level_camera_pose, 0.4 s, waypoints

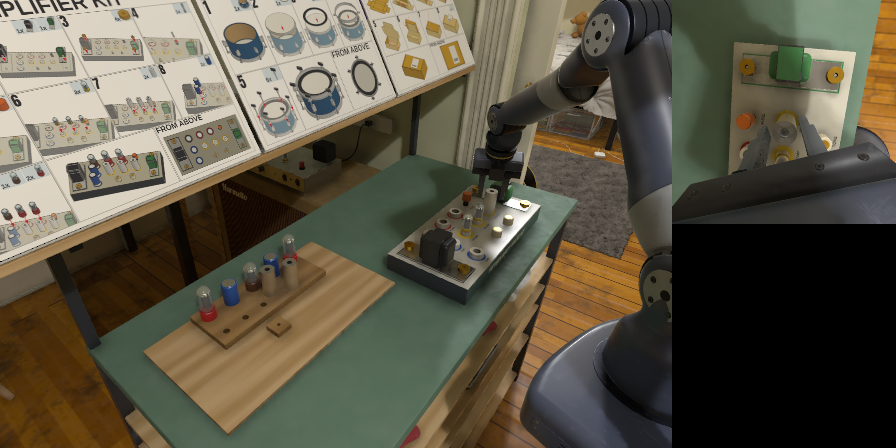R 389 536 977, 8 97 23, 95 0 -31, 41. Base. Camera 647, -1 54 84, 100 2 0
R597634494508597523595500469041 B500500500

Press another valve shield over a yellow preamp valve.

R593623482516596524585499448041
